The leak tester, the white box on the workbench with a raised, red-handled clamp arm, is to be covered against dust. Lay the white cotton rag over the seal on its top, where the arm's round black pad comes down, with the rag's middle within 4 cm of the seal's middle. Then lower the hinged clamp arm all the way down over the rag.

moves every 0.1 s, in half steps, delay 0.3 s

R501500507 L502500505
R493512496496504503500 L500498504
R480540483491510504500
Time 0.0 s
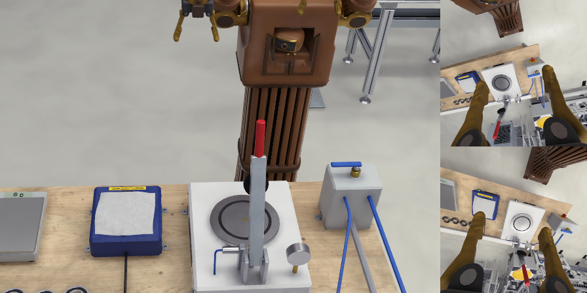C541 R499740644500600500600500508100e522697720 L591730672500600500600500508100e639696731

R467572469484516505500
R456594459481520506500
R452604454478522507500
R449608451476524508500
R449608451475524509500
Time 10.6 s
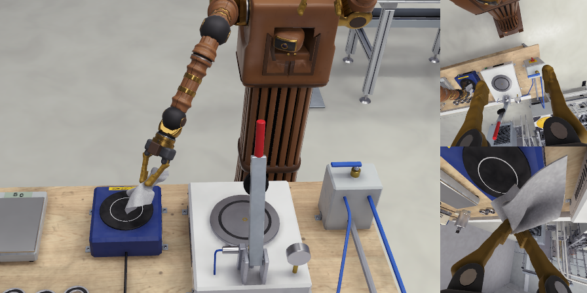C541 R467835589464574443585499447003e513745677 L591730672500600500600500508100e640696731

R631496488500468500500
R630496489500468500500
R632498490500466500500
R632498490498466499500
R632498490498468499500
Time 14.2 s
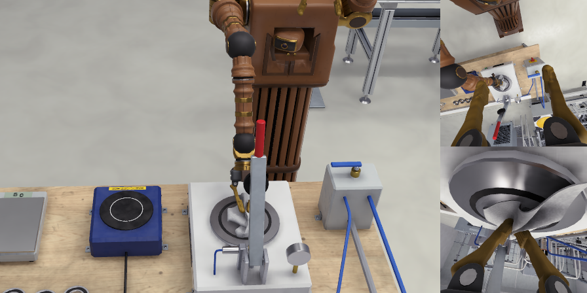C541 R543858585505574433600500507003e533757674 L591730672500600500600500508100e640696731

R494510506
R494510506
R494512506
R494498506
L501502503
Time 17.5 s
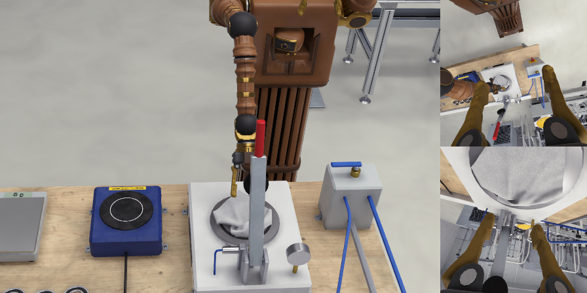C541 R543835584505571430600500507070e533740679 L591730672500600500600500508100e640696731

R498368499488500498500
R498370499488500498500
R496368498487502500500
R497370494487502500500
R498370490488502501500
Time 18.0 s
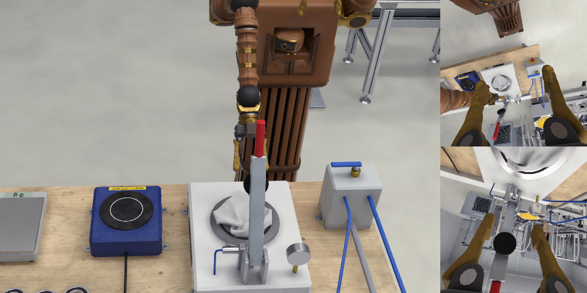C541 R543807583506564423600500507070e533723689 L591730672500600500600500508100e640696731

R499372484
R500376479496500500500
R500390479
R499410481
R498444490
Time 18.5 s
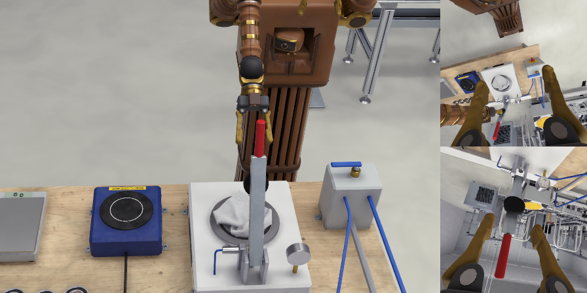C541 R543779580505557418600500507070e534712699 L591730672500600500600500508100e640696731

R499472497
hold
hold
hold
R499502488500500500480
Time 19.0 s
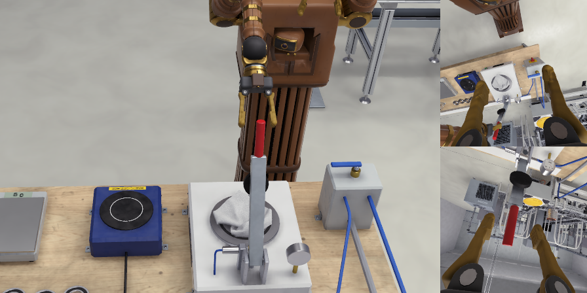C541 R543762576506556418600500507070e535711700 L591730672500600500600500508100e640696731

R500504470
R499506454
R499514454503500499500
R495520461503502499500
R496524473503502499500
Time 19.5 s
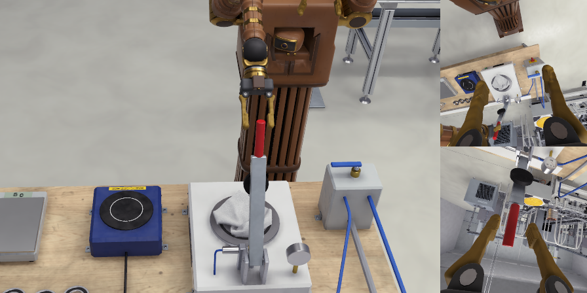C541 R543762572505556418600500507050e535713698 L591730673500600500600500508100e640696731

R497516489
R496516503
hold
R492518516504500500470
hold
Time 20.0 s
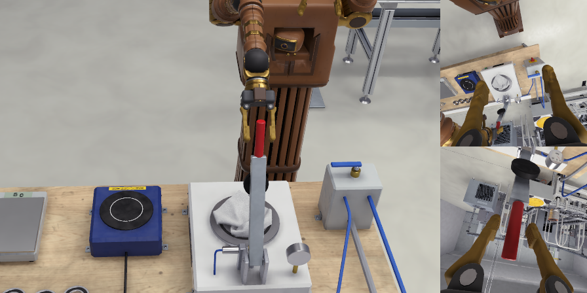C541 R544764562505557418600500506050e536724689 L591730672500600500600500508100e640696731

hold
hold
hold
hold
R492524520504502500496
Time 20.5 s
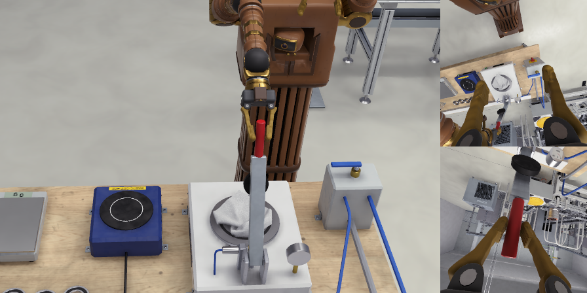C541 R544763562506556418600500507024e535724688 L591730672500600500600500508100e640696731

R491522529
R493522539503502499500
R493522555500500500500
R493532573
R494546589
R493556598
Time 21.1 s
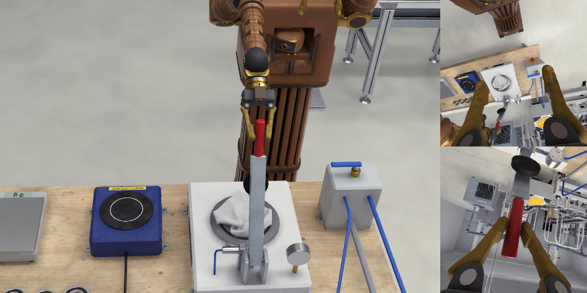C541 R544764564506556417600500507024e536722690 L591730672500600500600500508100e640696731

R493564598
R494566592
R495572588
R496576584
R496580580
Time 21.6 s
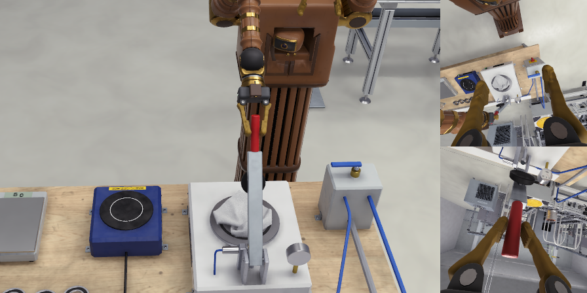C541 R542775582506555417600500507024e534710700 L591730672500600500600500508100e640696731

R497584575503500499500
R498586572
R499590567
R499594563503500499500
R499598558e491560436
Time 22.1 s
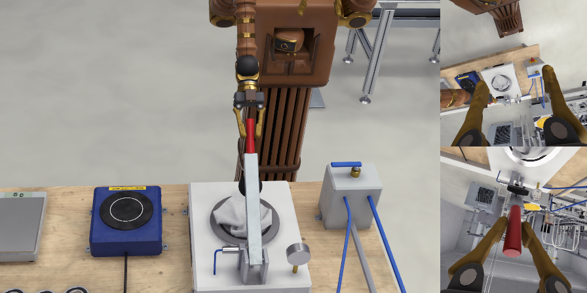C541 R541792598506556417600500507024e531707704 L591730672500600500600500508100e640696731

R499600554e492568430
R499602549e495576427
R500604543e500584428
R500604538e502592431
R501596532e506590438
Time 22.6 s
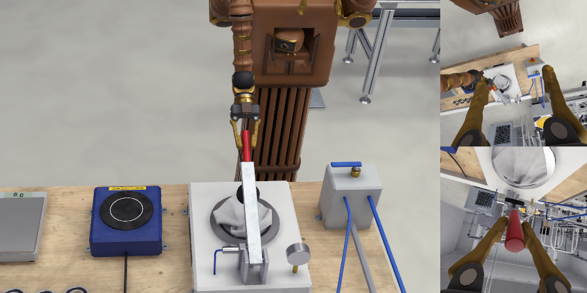C541 R540813610506556418600500507024e528713697 L591730672500600500600500508100e640696731

R502584526e506584446
R502568522e505572457
R502554517
R503542515
R501532514
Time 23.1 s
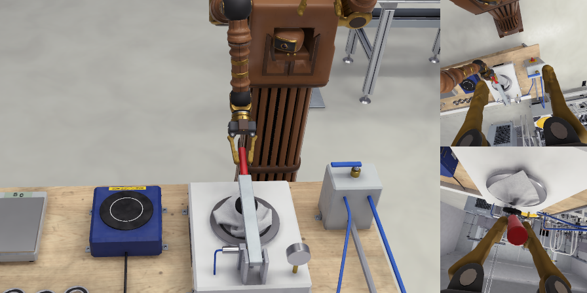C541 R540834615506556417600500507024e528728685 L591730672500600500600500508100e640696731

R502522513502500501500
R502516513
R502518513
R502522513
hold
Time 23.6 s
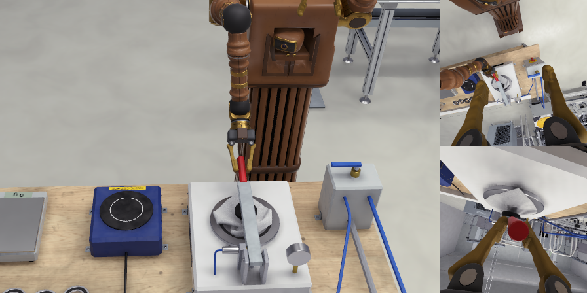C541 R540842616506556418600500507024e529736681 L591730672500600500600500508100e640696731

R503518508
hold
R503512506
hold
R503510506504500500538
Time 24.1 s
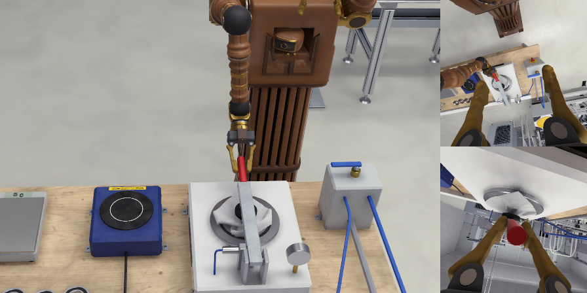C541 R540843616505556417600500507024e529737680 L591730673500600500600500508100e640696731

R503508506
R502500501
R499494502
R498490504
R497476514
R498458526
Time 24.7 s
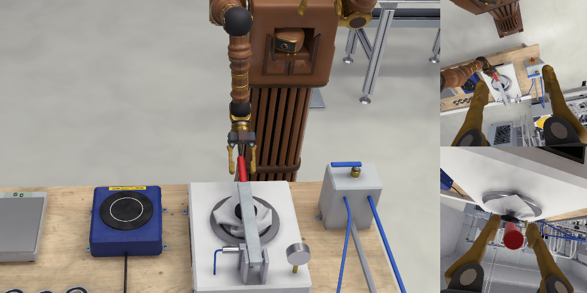C541 R540845617505558418600500507060e530738680 L591730672500600500600500508100e640696731

R496436541
R498422551
R496414554498498499500
R497416553
R498428546
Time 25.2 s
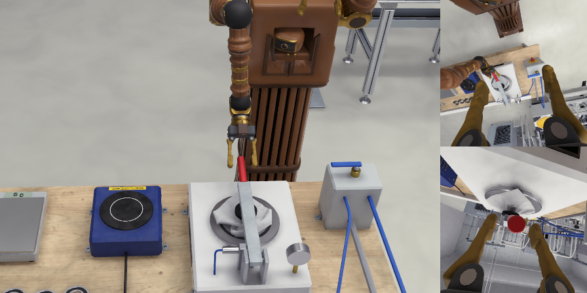C541 R540839620505558419600500507062e529732683 L591730672500600500600500508100e640696731

R498444538500500500500
R499466524
R500484513
hold
hold
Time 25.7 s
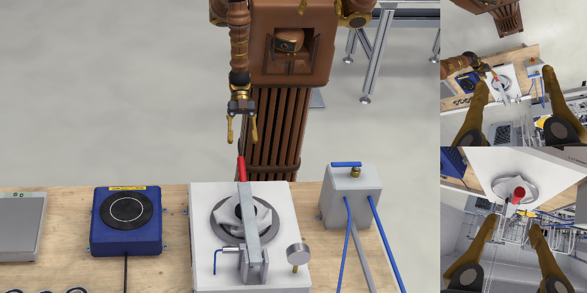C541 R539822630506557418600500507062e528716694 L591730672500600500600500508100e640696731

hold
hold
hold
hold
hold
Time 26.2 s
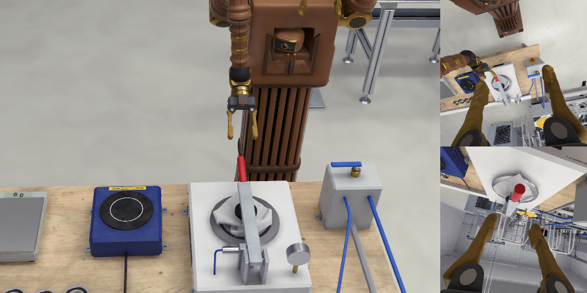C541 R539820631506558418600500507062e528714696 L591730672500600500600500508100e640696731

hold
hold
hold
hold
hold
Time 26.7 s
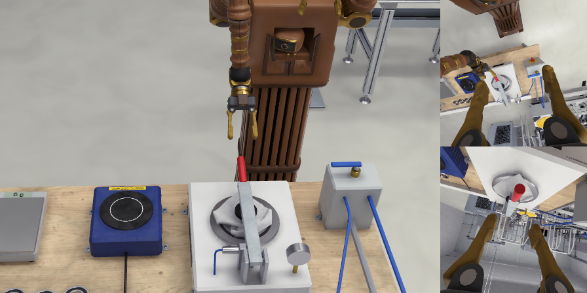C541 R539820631506557418600500507062e528714696 L591730672500600500600500508100e640696731

done
